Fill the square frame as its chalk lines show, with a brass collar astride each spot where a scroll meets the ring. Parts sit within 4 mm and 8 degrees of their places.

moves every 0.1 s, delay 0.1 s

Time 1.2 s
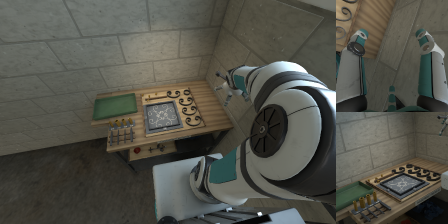C553 R594619381540576552591473469158t500410647i585472647m553573647r447573647l415472647e540526262

hold
Ri502499499l498499499
Ri510497495l490497495
Ri519494490l481494490
Ri518494489l482494489
Ri517495487l483495487
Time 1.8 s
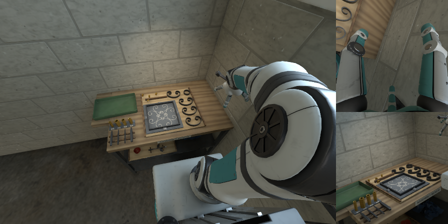C553 R594619381540576552591473469158t500410647i603466638m553573647r447573647l397466638e540526262

hold
Ri509497492l491497492
hold
Ri504498496l496498496
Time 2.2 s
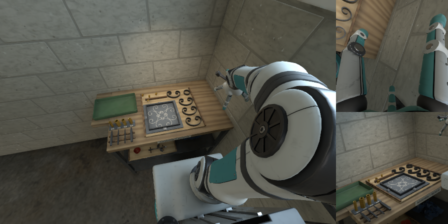C553 R594619381540576552591473469158t500410647i611464631m553573647r447573647l389464631e540526262

R494500503499495499500t500504500m498497500r502497500
R483500508497488496500t500507500m496494500r504494500
R469505513496479494500t500510500m494492500r506492500
R457513518494471492500t500510500m494492500r506492500
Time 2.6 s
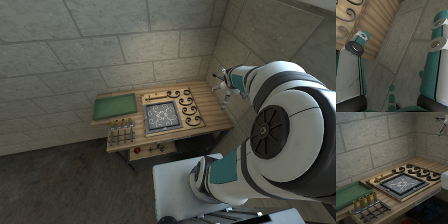C553 R586620384534576556594468486149t500418647i612463629m548567647r452567647l388463629e540526262

R449521519494466491500t500508500m494492500r506492500
R445527517494464490500t500506500m494492500r506492500
R443530514494462488500t500505500m494491500r506491500
R442532511495460486500t500506500m494491500r506491500
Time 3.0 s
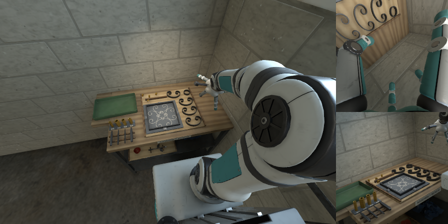C553 R566629391518577561585456530128t500427647i612463629m542558647r458558647l388463629e542526267

R443533506497460484500t500507500m494491500r506491500
R445534502498460483500t500507500m494493500r506493500
R450532498499462482500t500508500m497497500r503497500
R456530496500465483500t500508500m498498500r502498500
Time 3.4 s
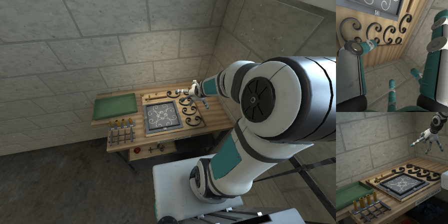C553 R540644394500578562535441573105t500436647i612463629m534548647r466548647l388463629e542527279

R461528494501467483500t500498500m499498500r501498500
R463528491501466480500t500505500i497501502m494491499r506491499l503501502
R466528489502464478500t500500499i501500500m500499500r500499500l499500500
R470526488503466478500t500504500
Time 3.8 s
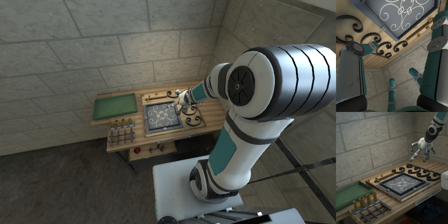C553 R525656391491579561479438576094t500441647i611464631m531543647r469543647l389464631e540528288

R476523489504469480500t500502500
R486518491503474483500
R495512494502483488500
R500505497501492495500
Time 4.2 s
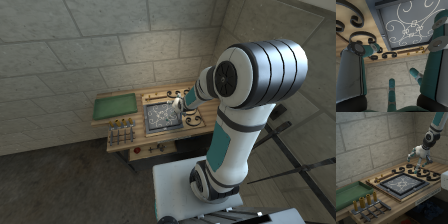C553 R518663387488579561441445560098t500443647i613463629m534546647r467546647l388463629e538529293

hold
R501499499500500500500
R501499499
hold
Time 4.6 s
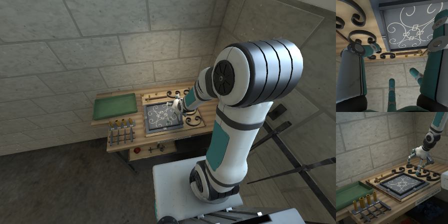C553 R518664387488579560437447557098t500443647i613463629m534546647r467546647l387463629e537530295

B502500500
B510500500
B522499500
B532498500
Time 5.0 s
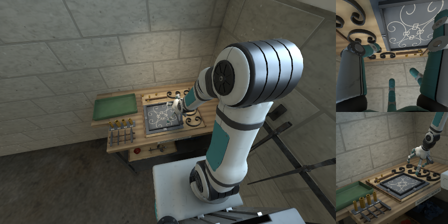C553 R518664388488579561437446557098t500443647i613463629m534546647r467546647l387463629e537530295

B536498500
B531499500
B520499500
hold
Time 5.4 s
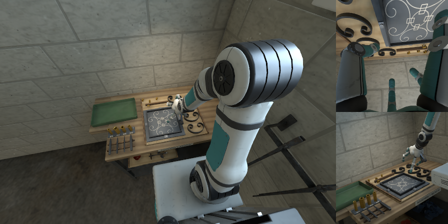C554 R518665386488579560437447557098t500443647i613463629m534546647r467546647l387463629e537530292

hold
hold
hold
hold
